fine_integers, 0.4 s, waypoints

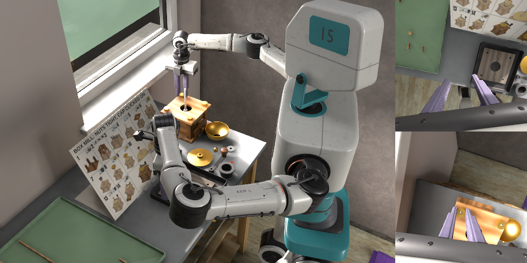R 571 -455 129, 1 0 -100, -99 15 -1, 23. L 449 140 198, 0 0 -100, 5 -100 0, 61. Base. Camera 140 1009 1215, 18 -74 -65, -97 -24 0
57105,-45515,12884,-20413,23817,-69,2332,44896,13960,19756,31378,844,-10,6080,0,0,0

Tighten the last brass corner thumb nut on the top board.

57105,-45515,12084,-8704,30191,5,47,44978,13941,19723,31382,845,-27,6080,-1,-1,2
